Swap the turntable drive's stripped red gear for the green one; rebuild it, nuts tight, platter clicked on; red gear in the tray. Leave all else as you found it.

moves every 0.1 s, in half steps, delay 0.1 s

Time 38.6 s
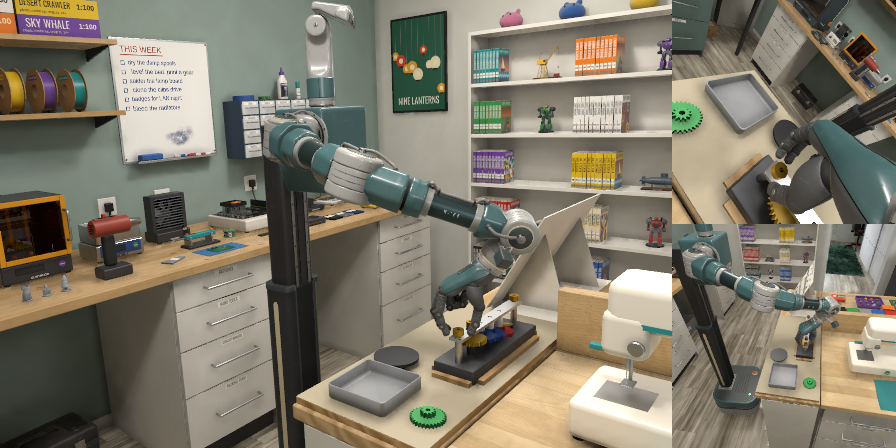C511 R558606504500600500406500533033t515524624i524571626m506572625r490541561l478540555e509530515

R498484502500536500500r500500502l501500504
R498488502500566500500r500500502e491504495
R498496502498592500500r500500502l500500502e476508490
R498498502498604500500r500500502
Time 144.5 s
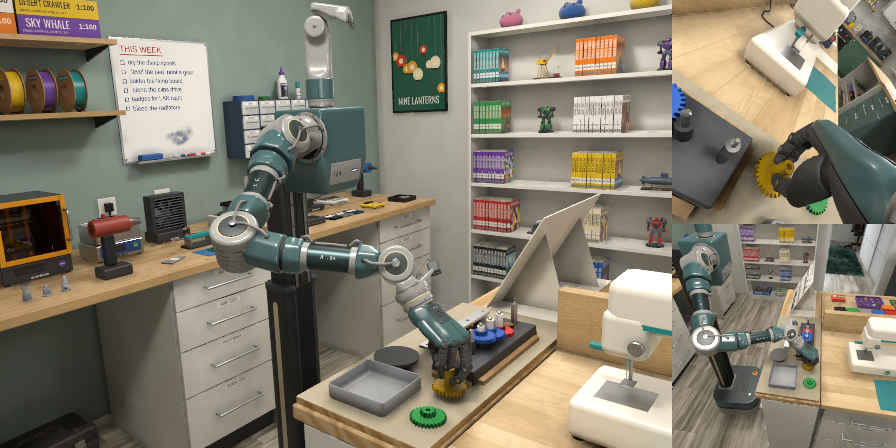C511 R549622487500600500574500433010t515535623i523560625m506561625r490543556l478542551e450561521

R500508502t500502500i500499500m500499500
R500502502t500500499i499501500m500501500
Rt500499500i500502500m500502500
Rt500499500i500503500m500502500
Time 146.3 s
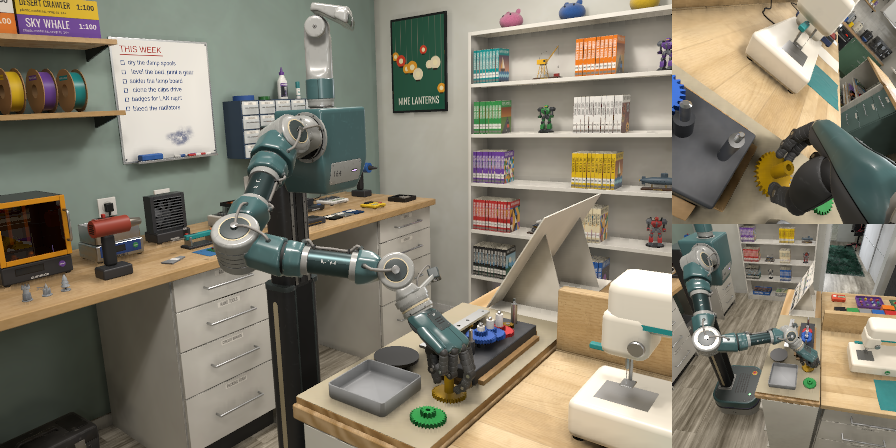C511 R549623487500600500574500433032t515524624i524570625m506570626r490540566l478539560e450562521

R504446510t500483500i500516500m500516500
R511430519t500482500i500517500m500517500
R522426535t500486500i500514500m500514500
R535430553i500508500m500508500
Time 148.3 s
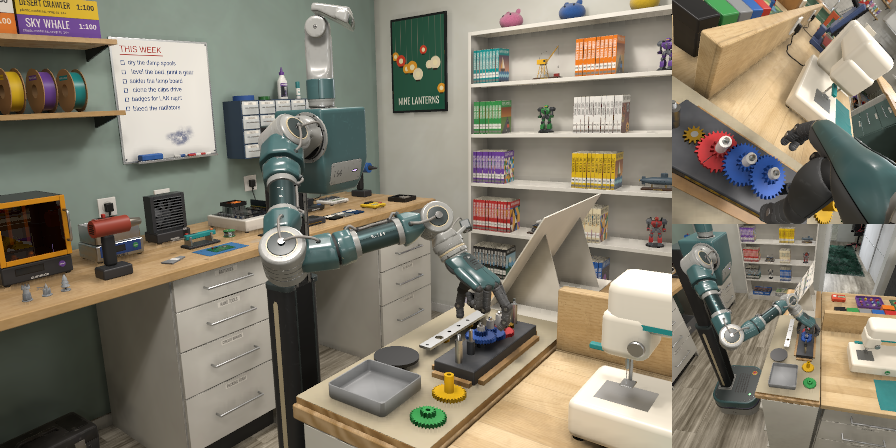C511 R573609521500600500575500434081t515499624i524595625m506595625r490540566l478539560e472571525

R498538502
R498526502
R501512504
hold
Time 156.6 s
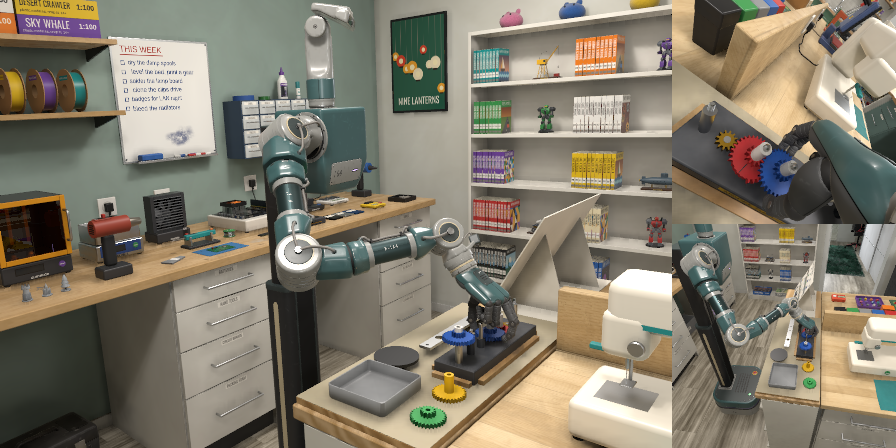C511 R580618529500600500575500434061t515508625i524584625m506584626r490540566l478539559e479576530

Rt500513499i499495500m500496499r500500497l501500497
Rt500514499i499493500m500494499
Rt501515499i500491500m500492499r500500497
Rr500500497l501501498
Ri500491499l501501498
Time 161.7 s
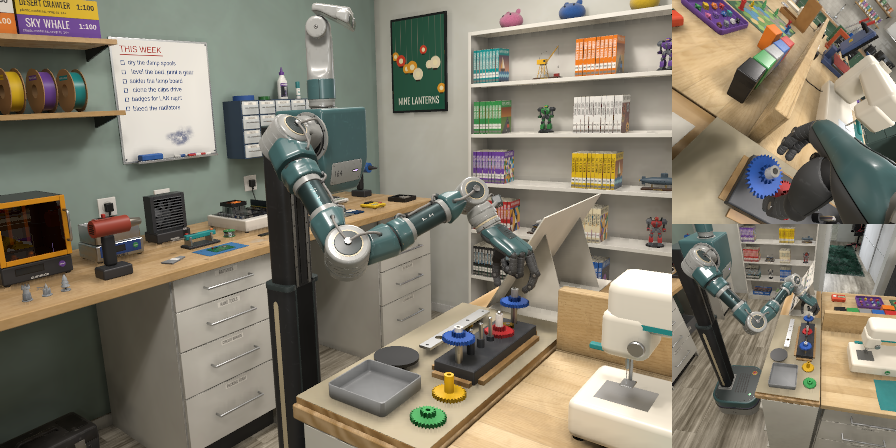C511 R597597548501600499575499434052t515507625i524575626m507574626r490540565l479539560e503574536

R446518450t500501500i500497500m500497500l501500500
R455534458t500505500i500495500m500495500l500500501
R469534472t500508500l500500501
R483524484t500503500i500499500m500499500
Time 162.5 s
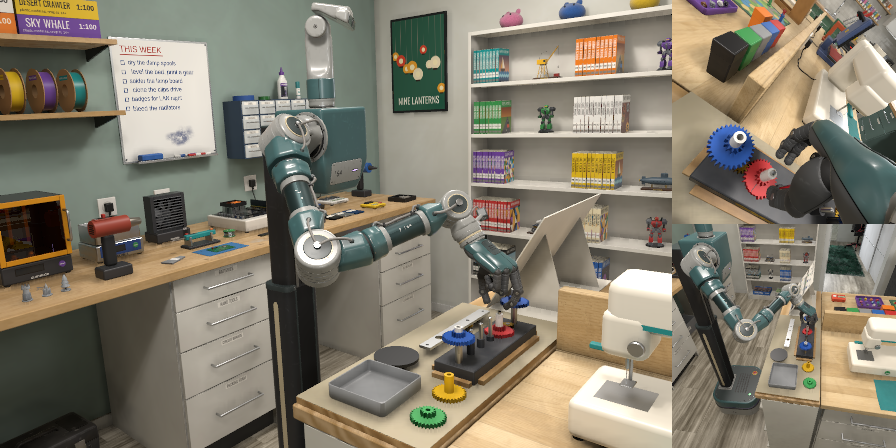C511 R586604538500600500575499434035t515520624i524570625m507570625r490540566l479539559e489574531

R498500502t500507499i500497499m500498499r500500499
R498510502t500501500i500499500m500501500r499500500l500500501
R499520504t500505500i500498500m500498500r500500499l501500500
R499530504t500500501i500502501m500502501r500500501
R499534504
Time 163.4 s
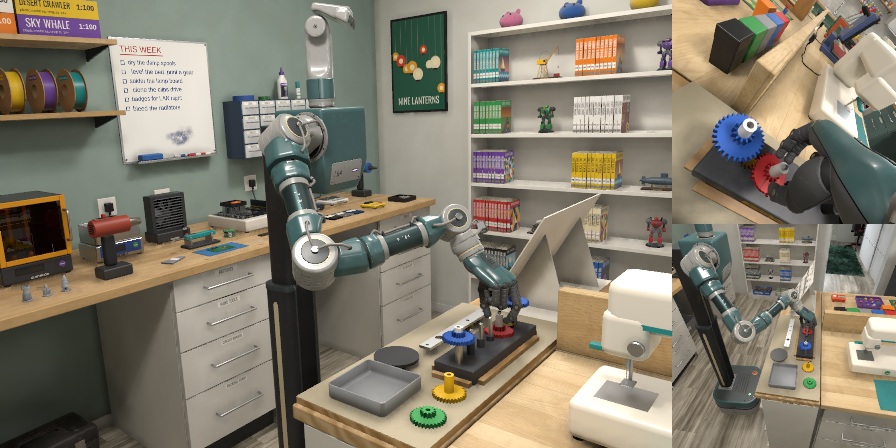C511 R586613538500600500575500434032t515523625i524570625m506570626r490540567l479539559e487577533

hold
Rt500507500i500495500m500494500
R500500502t500513500i500489500m500488500
Rt500512500i500488500m500488500
Rt500504499i500498500m500498499r500500499
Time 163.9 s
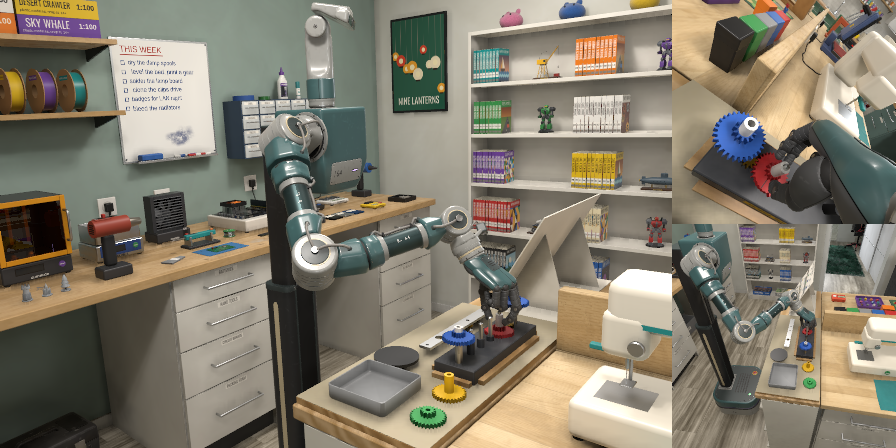C511 R586613538500600500575500434017t515531625i524563626m506562626r490540567l479539559e487577533

Rt501507498i499497499m500497498r500500498l500500499
Rt501510496i499496498m499495497r500500497l500500497
Rt501510497r500500497
Rr500500497l501500497
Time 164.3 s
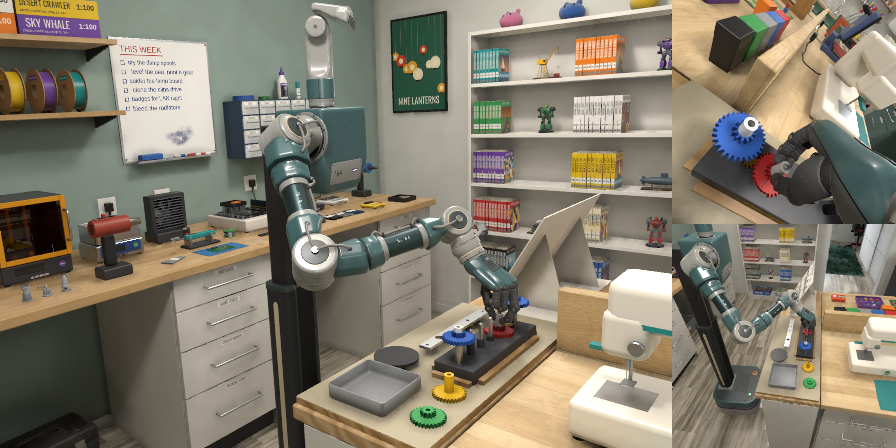C511 R586613538500600500575500434008t516537623i523560625m506560625r490540564l479539557e487577533

Ri499496499r500500497
Rt500507498r500500497l501501498
Rr500500497l500500498
R498494502t499508498m500495499l500500498
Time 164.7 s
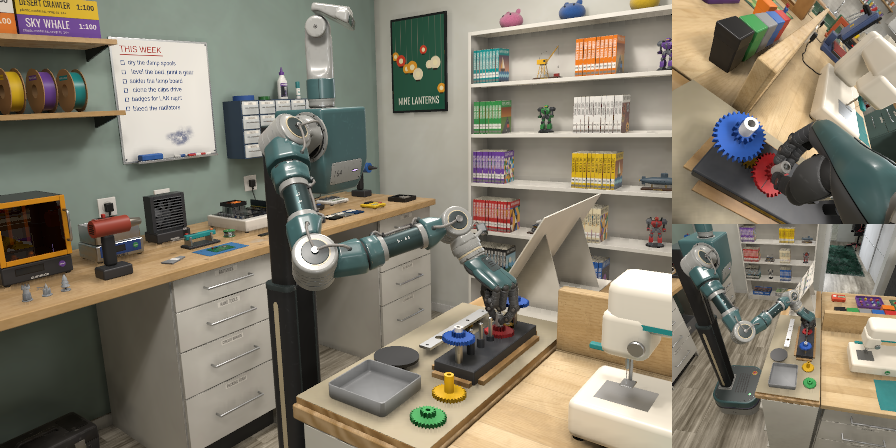C511 R586613538500600500575500434008t516537624i523560625m506559625r490540560l479540554e487577533

R498484502r500501497l500500498
R498472502
R500462502
R501458504r499501498l500501499e510484486
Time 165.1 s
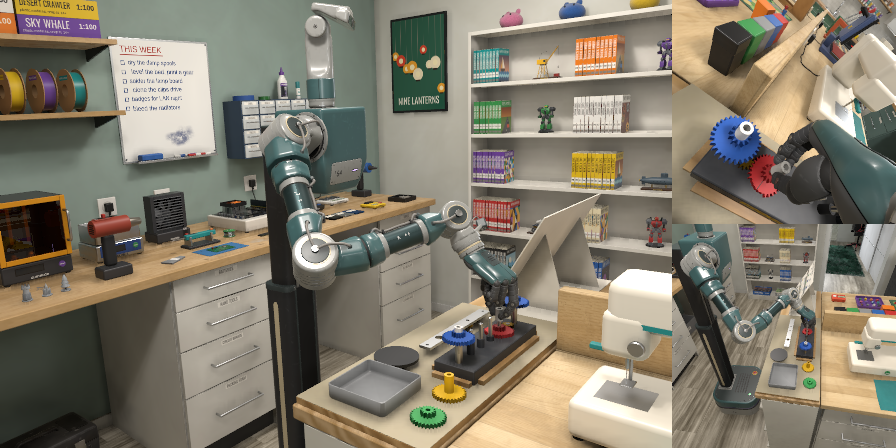C511 R586608537500600500575500434007t515537624i523560625m506559625r490541558l479540552e488576532

R501462504
R498472502t499504498i500497499m501497498
Rr500502499l500501500
Rt499505498
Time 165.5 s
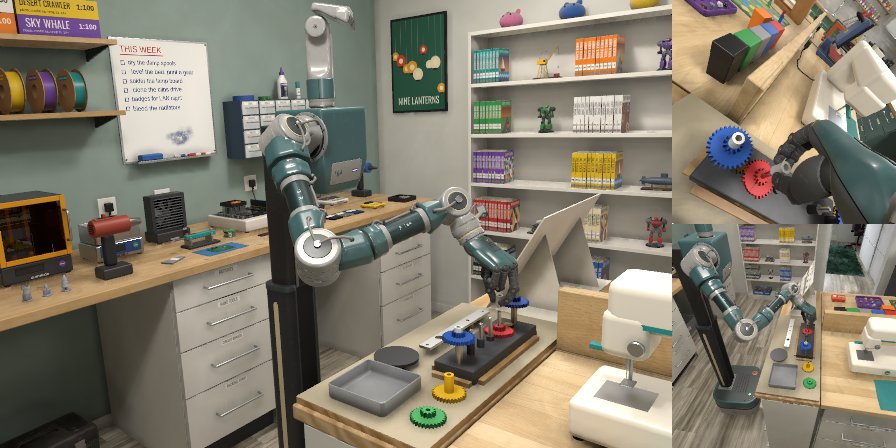C511 R586602538500600500575500434008t515536624i524559625m506559625r490542556l478541551e489574530

Ri500498500r500501500
hold
R495498507
R484498517
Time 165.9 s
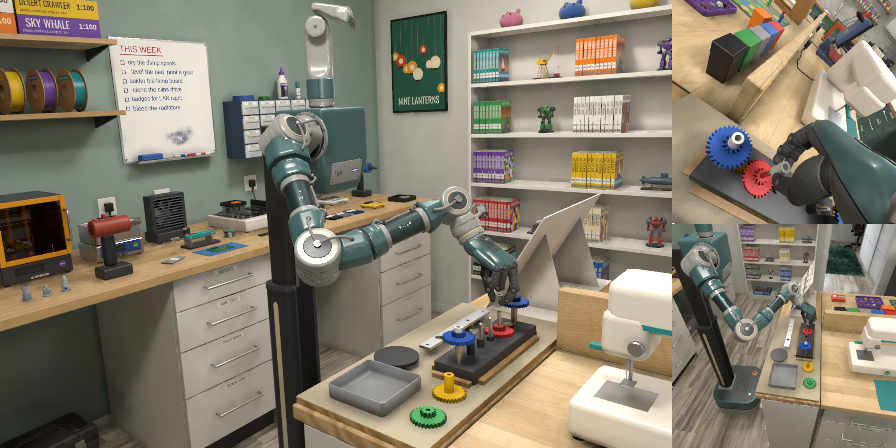C511 R586602538500600500575500434008t515536624i524559625m507559625r490543556l478541551e489574530

R470506527
R456516539
R443528549
R438538554
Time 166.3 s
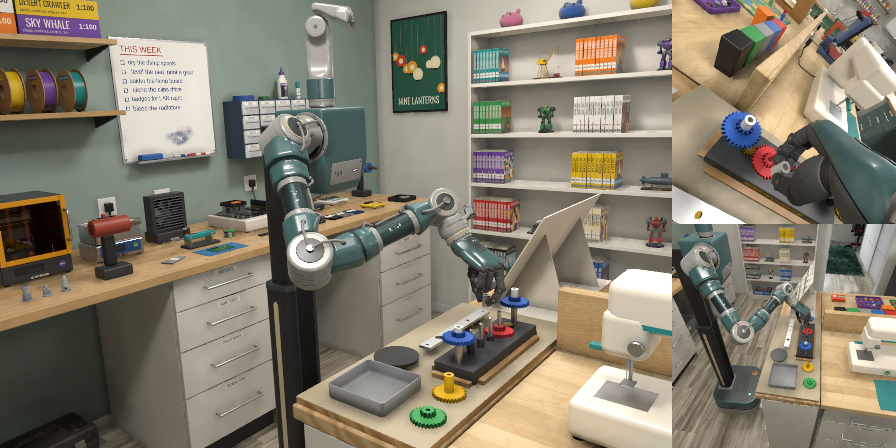C511 R577606545500600500575500434008t515536624i524559625m507559625r490543556l478541551e482577532

R436544555e447520512
R436546557e447516512
R438546554
R439546552
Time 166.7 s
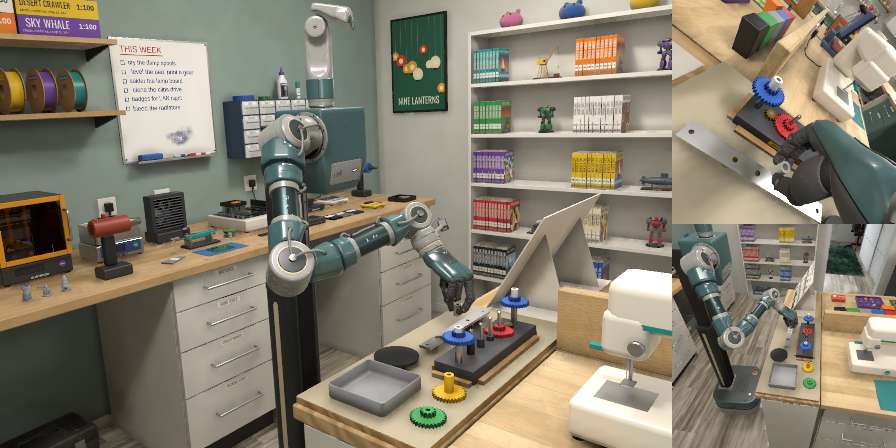C511 R563615556501600500575499433008t515536624i524559625m507559625r490543556l478541551e471581535

R450544542
R466540530
R484532517
R495524507
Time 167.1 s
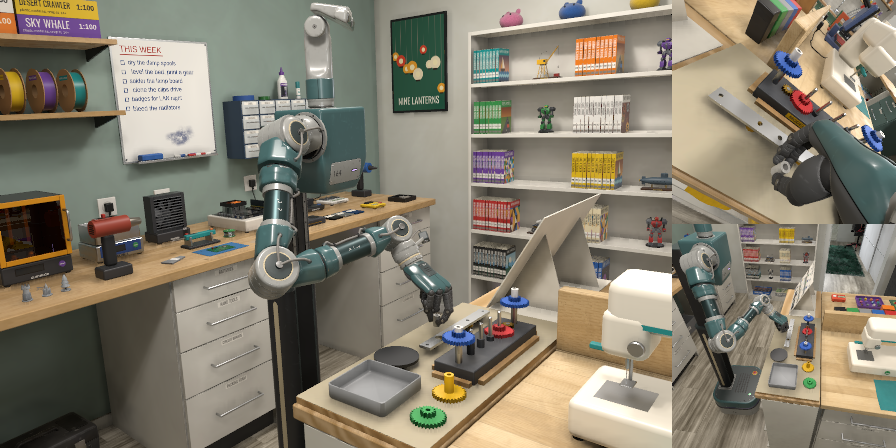C511 R555624563500600500575500434008t515536624i524559625m507559625r490543556l478541551e464584539

R499516504t500503499i499499499m500498499
Rt500501500i500499500m500499500
Rt500499500i500501500m500501500
R500500502t500498500i500502500m500502500
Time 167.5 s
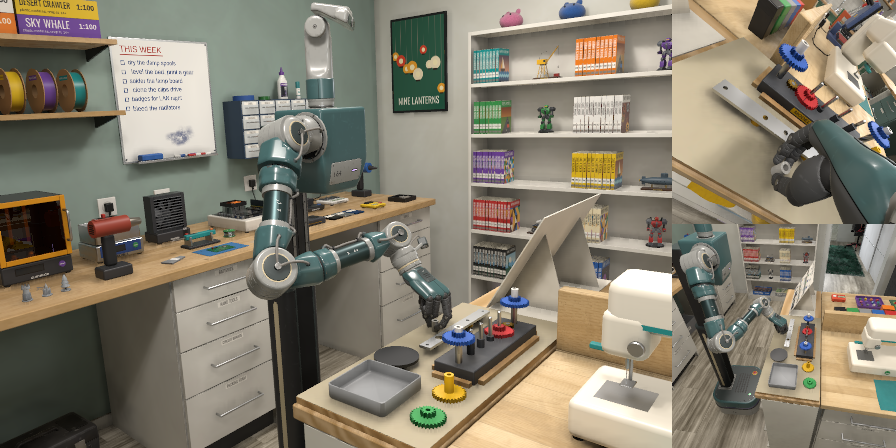C511 R555626563500600500575500434010t515535624i524560625m507560625r490543556l478541551e463584539

Rt500498500i500503500m500503500
Rt500497500i500503500m500503500
Rt500491500i500509500m500508500r500499502l500499502
Rt500491500m500508500r500497504l501498505
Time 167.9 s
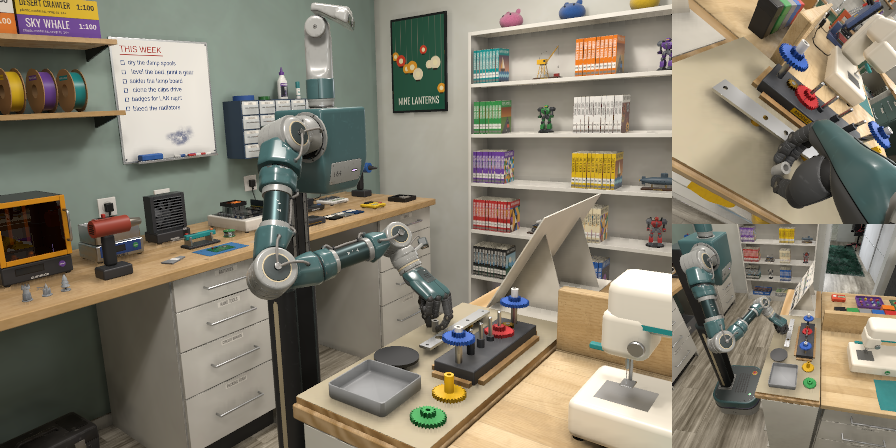C511 R555626563500600500575500434018t515531624i524564625m507564625r490543557l478541552e463584539

Rr500498506
Rt500496500r500499504l500499503
Rl500500502
Rr500500502l500500502
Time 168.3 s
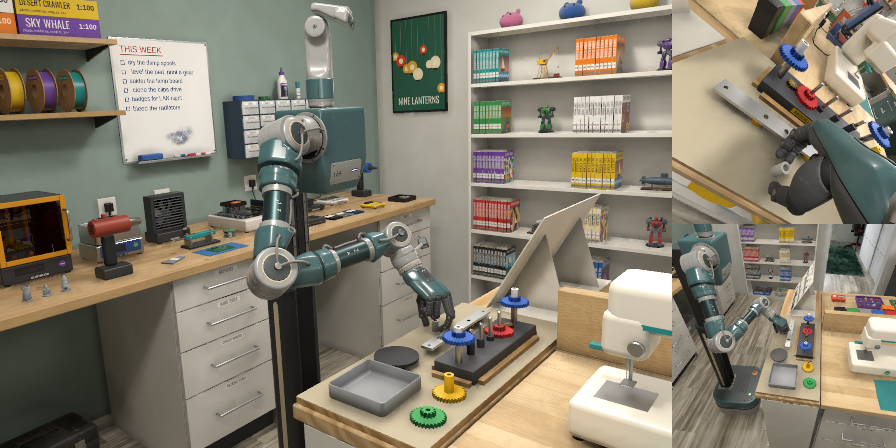C511 R555626563500600500575500434032t515524624i524570625m507570625r490540563l478539557e463584539

Rr500500502
Rr500500502l501500502
Rr500500502
Rr500500502
hold
R500490502
R500476502
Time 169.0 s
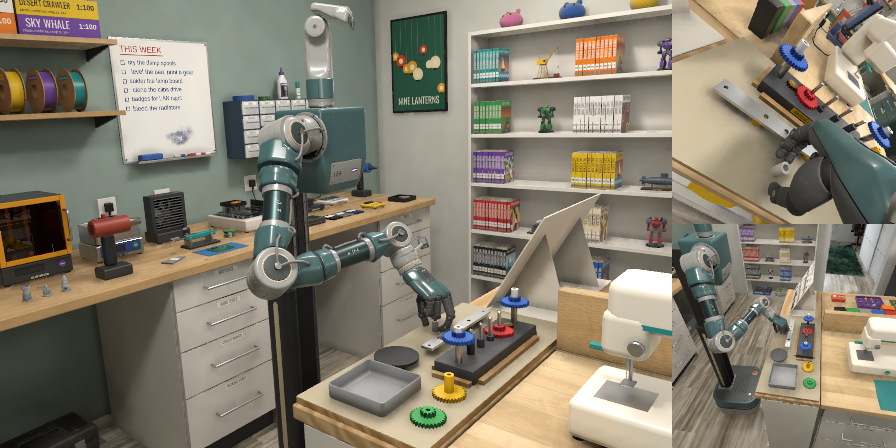C511 R555626563500600500575500434032t515523624i524570625m507570625r490540566l479539559e463584539

R509464495e516490485
R527462482
R538472472
R534488474
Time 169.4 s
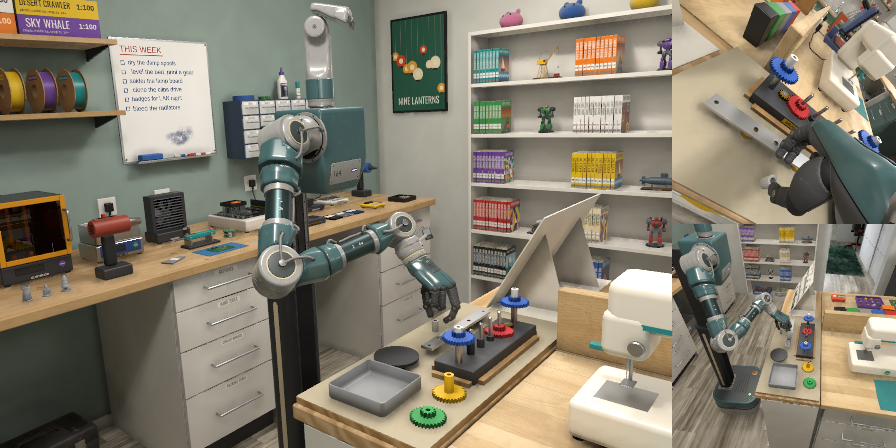C511 R560619559500600500575500433032t515523624i524570625m507570625r490540566l479539559e468582536

R522498484
R509500495
hold
hold
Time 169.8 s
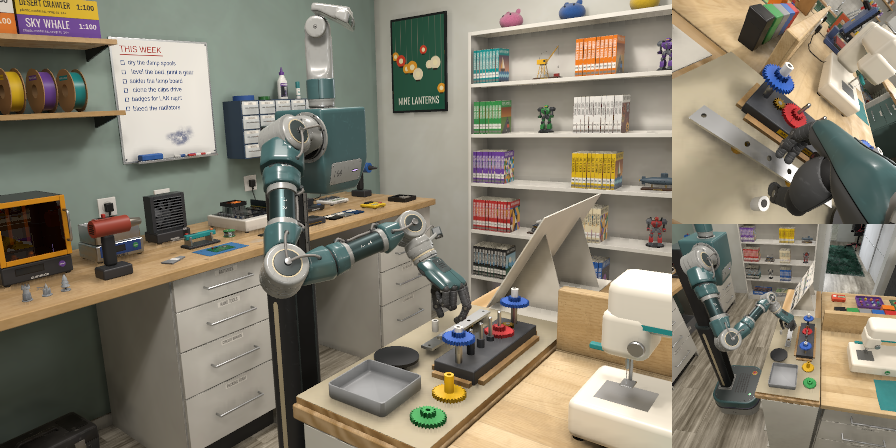C511 R563618556500600500575500434032t515523624i524570625m507570625r490540566l479539559e470582536

Rt500499501i500502501
Rt500491502i498511502m499492496
Rt500479502i496523502m498476477
Rt500471499i495529498m499476462
Rt500474497i496524496m499485462
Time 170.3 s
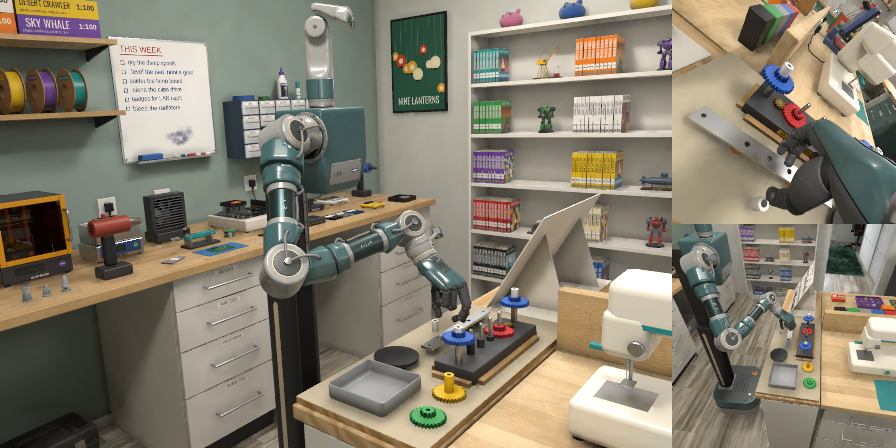C511 R563618556500600500575500434046t515509626i522587628m506553611r490540566l479539559e470582536

Rm501495476
Ri496505498m501498490
Rm501499494
Rm500500495
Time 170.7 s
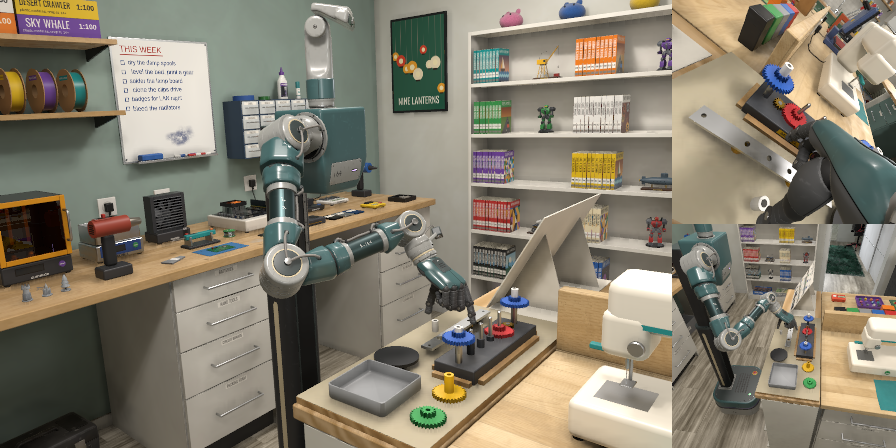C511 R563618556500600500575500434071t515489623i517605624m506543579r490540566l479539559e470582536

R500496502
R508484497
R517466489500496500500t500508501i499490502
R529444479500482500500t500514501i499484501
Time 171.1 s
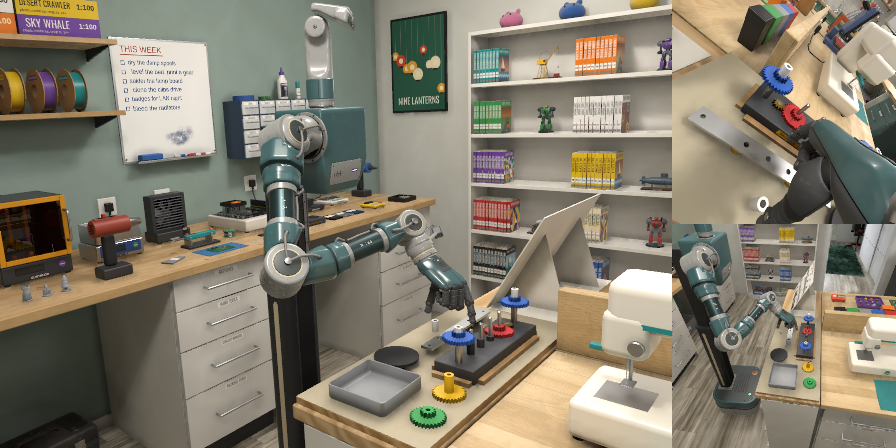C511 R564616556500600500575500434071t515489623i515605623m506543574r490540566l479539559e472581535

R540428469500464500500t501515499i500483495
R550420460500444500500t500513493i500487489e520434436
R556426455500430500500t500513486i501488484
R563448450502430500500t500510485i501490488
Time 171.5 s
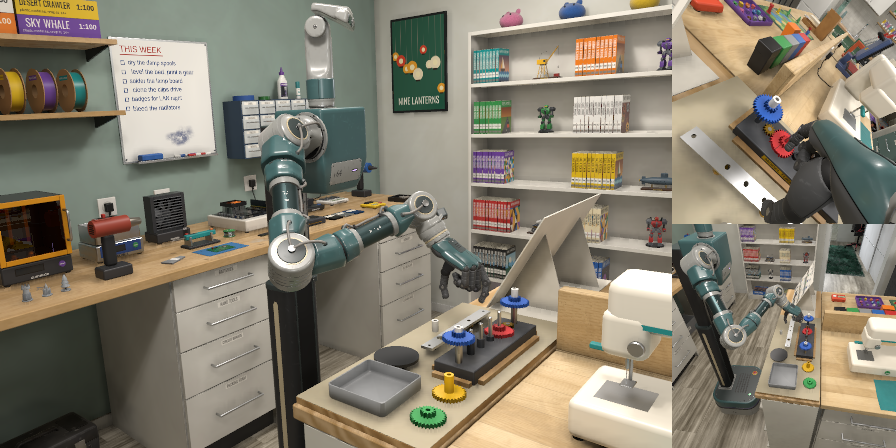C511 R573601548500600499592500460041t515508620i515583617m506543574r490540566l479539559e477569523

R565472449502440500500t501509489i501497494
R554490459502462498500t501505495i501497499
R536498474500482498500
R515500492i500498499
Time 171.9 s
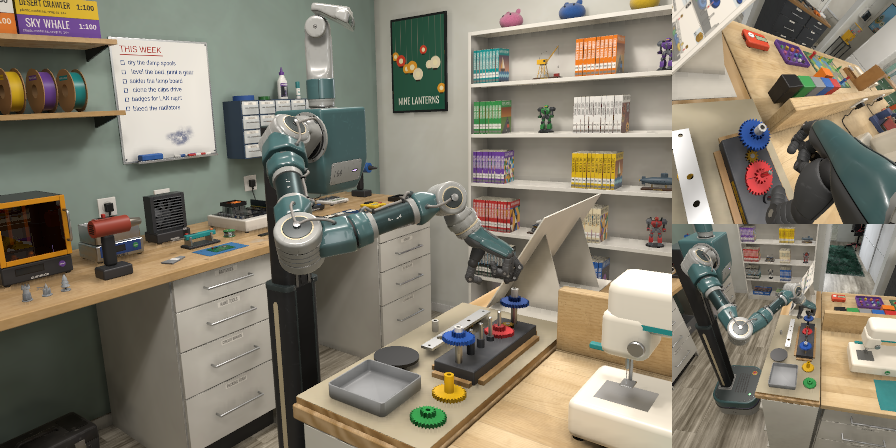C511 R586596538500600500600500496027t516518607i516576608m506543574r490540566l479539559e483562519

Rt500504499i500497499m500500499r500500499l500500499
R498500502t500501499i500498499m501500500r500500501l500500501
Rt500502499i500496499m500500499r500500499l500500499
R500500502500500500500t500499500i500501500m500500501r500500501l500500501
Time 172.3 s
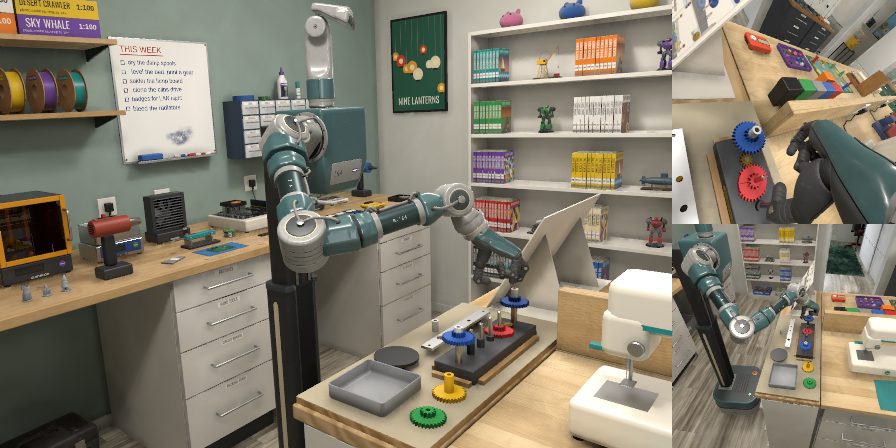C511 R586596537500600500600500497023t516520606i517573607m506543574r490540566l479539559e483562519

hold
R501510504500504500500
R499526504500510500500
R499554504500518500500
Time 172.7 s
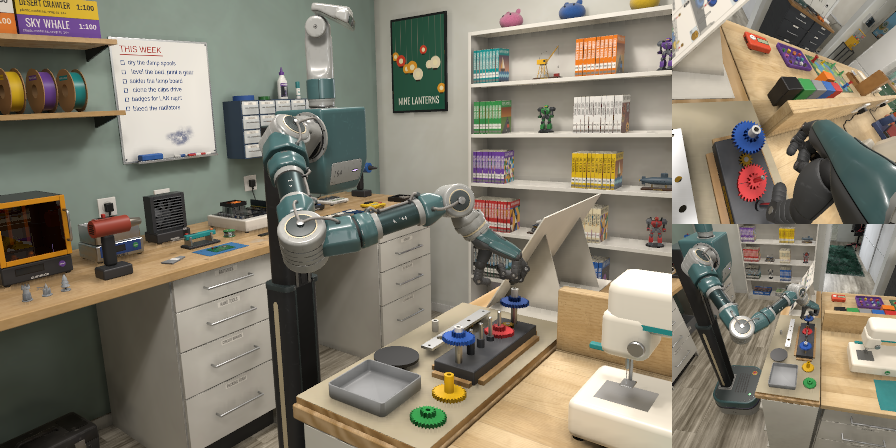C511 R587598537500600500600500495024t516520606i517574607m506543575r490540566l479539560e483563520

R498578502500526500500
R498588502500522500500
R499580504
R498562502
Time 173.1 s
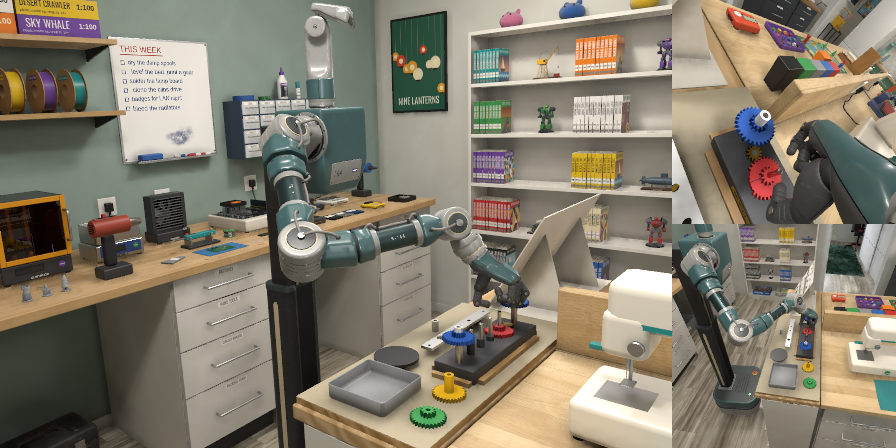C511 R587614537500600501598500480024t516520606i517574607m506543575r490540566l479539560e481571526

R498540502
R499522504
R501508504
hold
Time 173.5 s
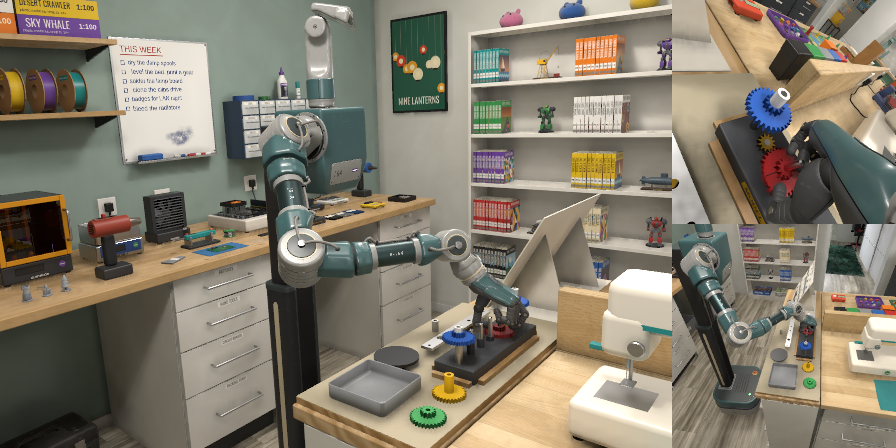C511 R586622537500600500598500480024t516520606i517574607m506543574r490540566l479539560e481573527

hold
Rt501505500i501494500
Rt501511501i501489501
Rt501510500i501489500
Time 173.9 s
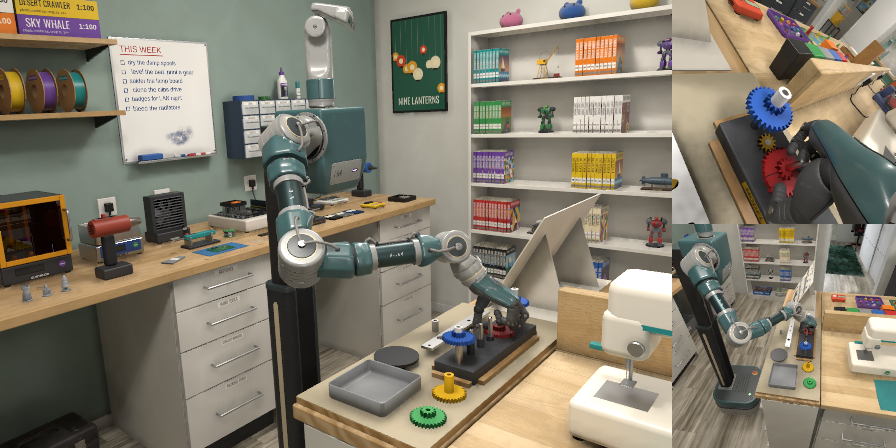C511 R587622537500600500598500480020t517522606i517571607m506543574r490540566l479539560e481573527

Rt500508500i500495500
Rt500499499i500499499
Rt500497498i501497498m500500498r500500498l500500499
Rt500499498i501494497m500500497r500500497l501500497
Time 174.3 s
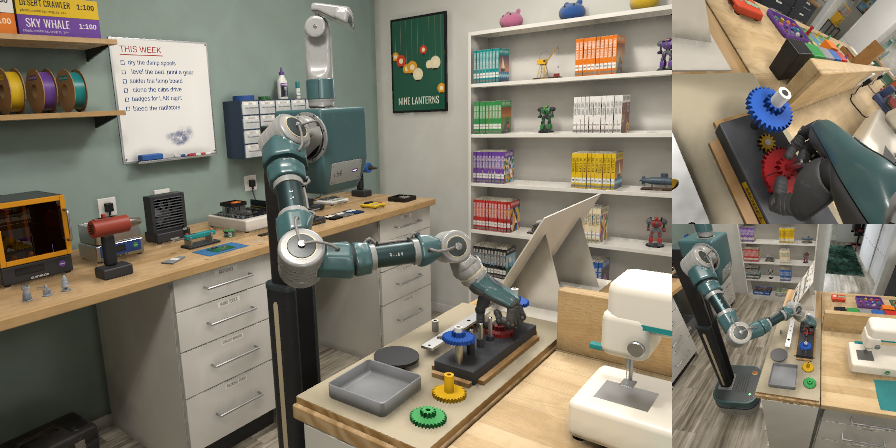C511 R586622537500600501598500480012t517527607i517565608m506543574r490540566l479539560e481573527

Rt500502499m500500497
Rt501505499i501494499m500500497r500500497l501501497
Rt501505499i501494499m500500497r500500497l501500497
Ri501493498m500500497r500500497
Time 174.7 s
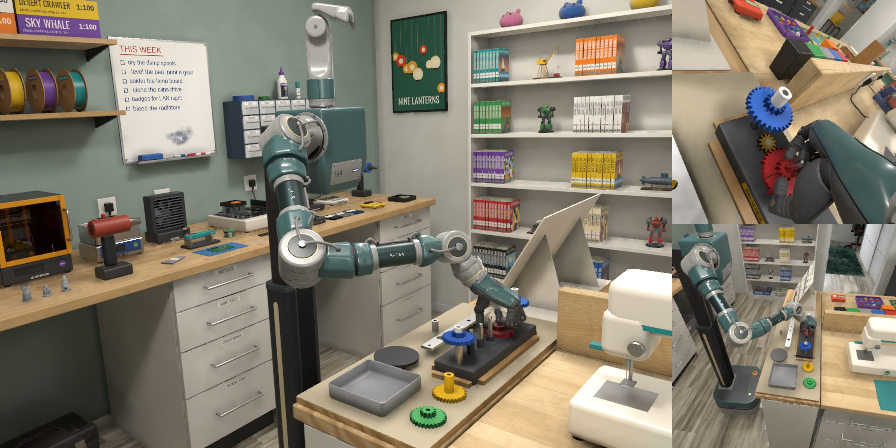C511 R587622537500600501598500480012t517527606i518564607m506544571r490540563l479540556e481573527

Rm500500497r500500497l500500498
Rm500500497r500500497l500500498
R501494504
R501486504m500500497r500501498l500501498
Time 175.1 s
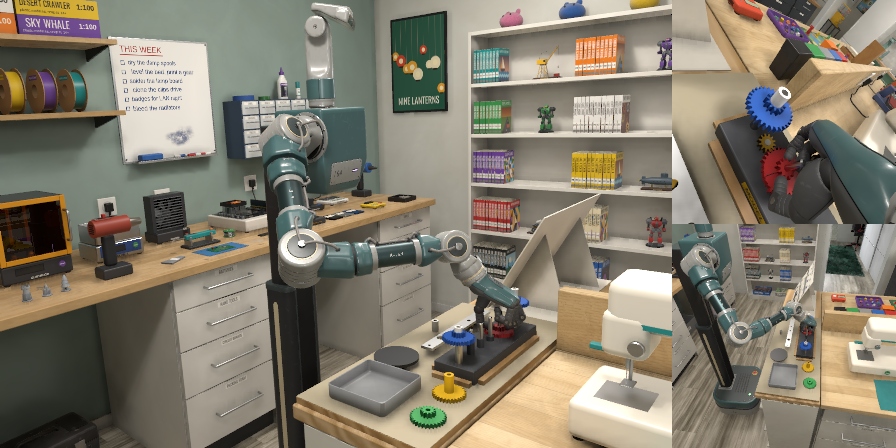C511 R587622537500600501598500480011t517528607i518564608m506544568r490540559l479540554e481573527

R501472504
R499460504m500500497r500501498
R501452504
R501450504t500502498i501493497m500501498r499501499l500501499
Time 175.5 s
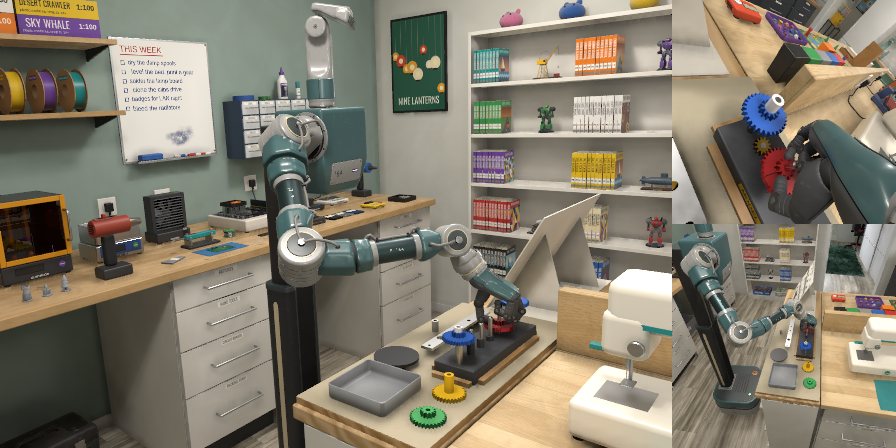C511 R586616537500600500598500480011t517528607i517564608m506544565r491541557l479541552e481571526

R501454504t500503498
R500462502i501492497m500501499r499502499e506482487
R500474502t500502498i501493497
Rt500500499i501495498r500501500
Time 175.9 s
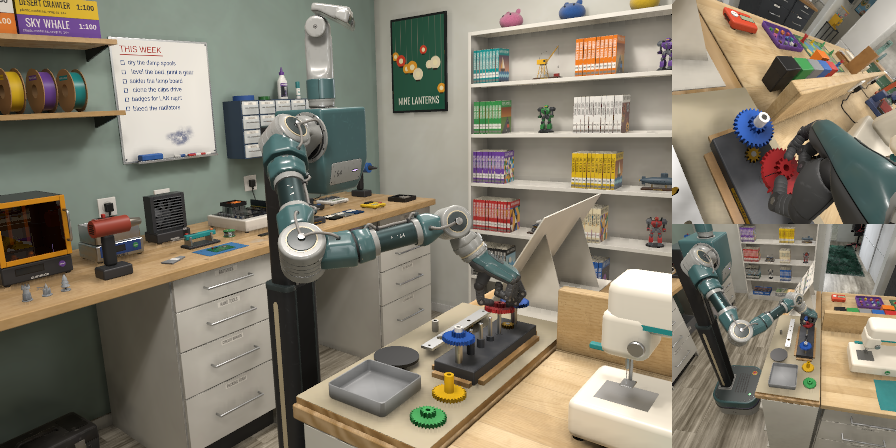C511 R587607537500600500598500481012t518528607i517564608m506545563r490542556l478542551e482568523

Ri501496498m500500501r500500501l500500501
Rm500499502r500499502l501499502
Rm500499503r500499502
R489496496
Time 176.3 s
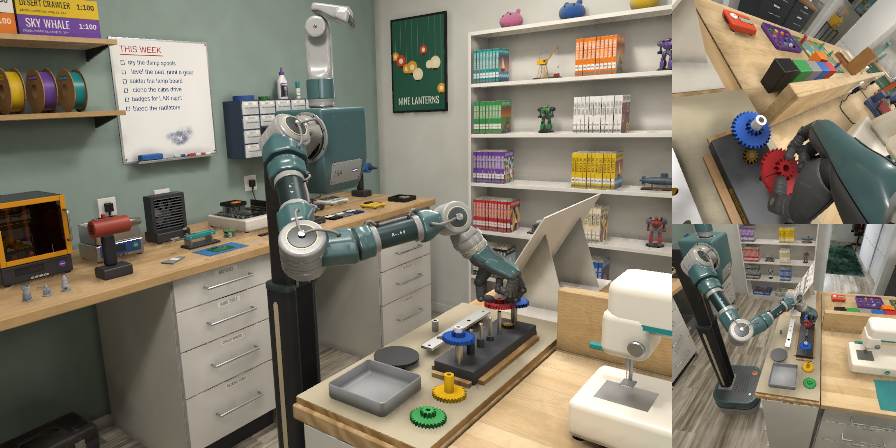C511 R587607537500600500598500481012t518527606i518564608m506544565r490542558l478541552e482568523

R476494488
R453488473
R433484458500496500500
R417480446500492500500
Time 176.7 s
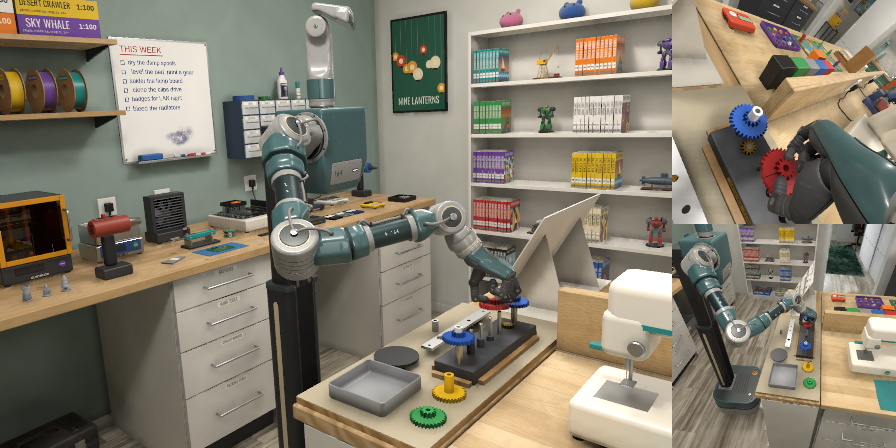C511 R580605532500600500598500481012t518527606i518564608m506544566r490542558l479541553e472564520

R410480443500490500500
R410480443500488500500
R410484443500486500500
R408492442500486500500
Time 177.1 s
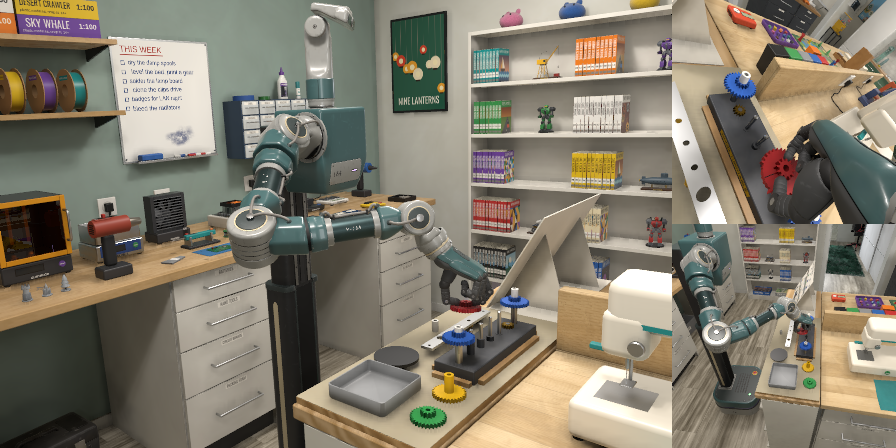C511 R561601520500600500599500489012t518527606i518564608m506544566r490542558l479541553e451553515

R408498440500488500500
R410512441500488500500
R414530445500486500500
R417544448500486502500
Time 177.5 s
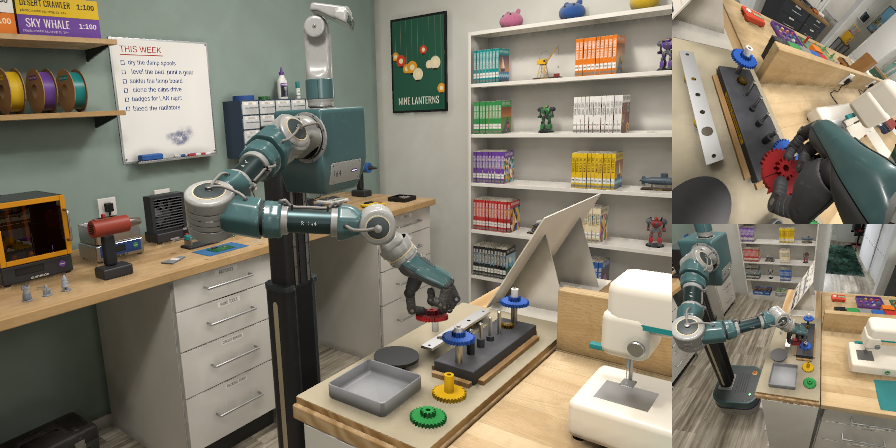C511 R541603506501600500600499498012t518527606i518564608m506544566r490542558l479541553e435539516

R419554450500488502500
R424556453500490500500
R426554455500492500500
R440542463500494500500
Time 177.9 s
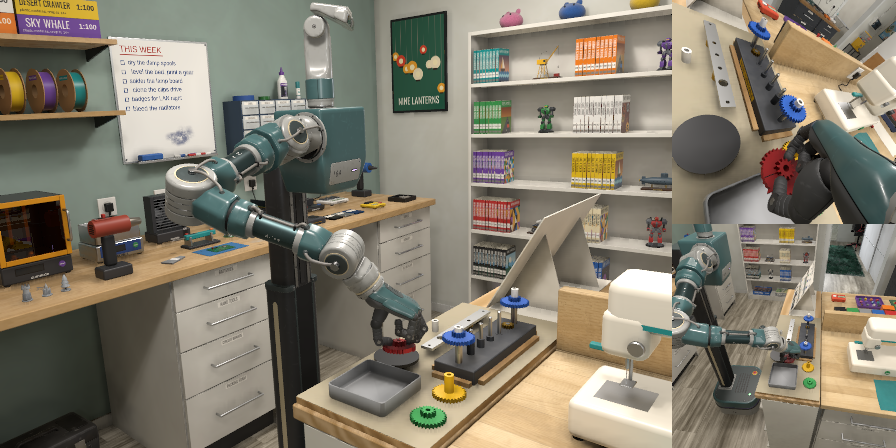C511 R524614495500600500600500507012t518527606i518564608m506544566r490542558l479541553e429534517

R458530476
R478516489
R491506497
hold
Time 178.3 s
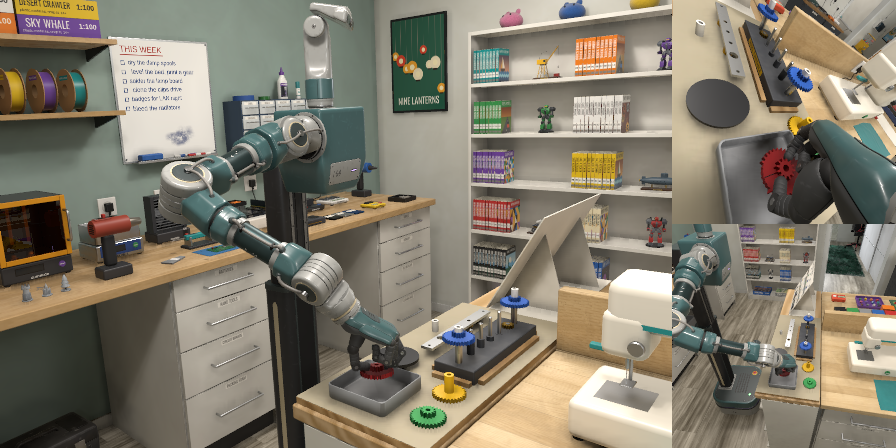C511 R516620490500600500600500508012t518527606i518564608m506544566r490542558l479541553e428534518

hold
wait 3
R503496504
hold
R501498504
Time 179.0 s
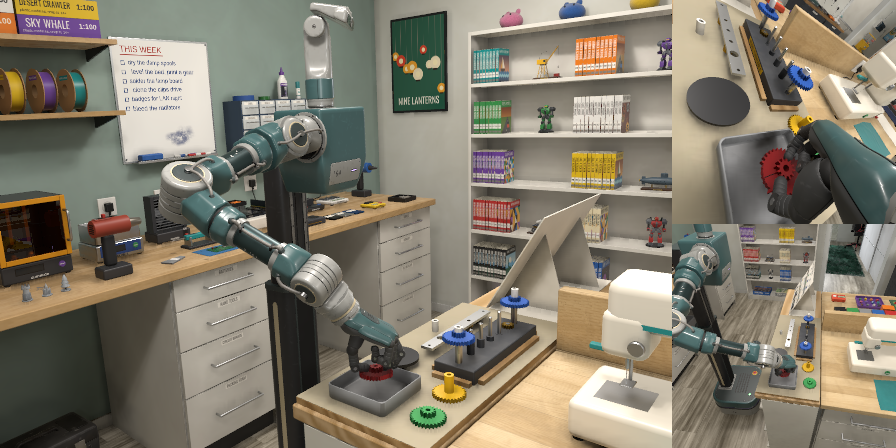C511 R516620490500600500600500509012t518527606i518564608m506544566r490542558l479541553e428534518

hold
hold
R497508507
R493520507
R495530507
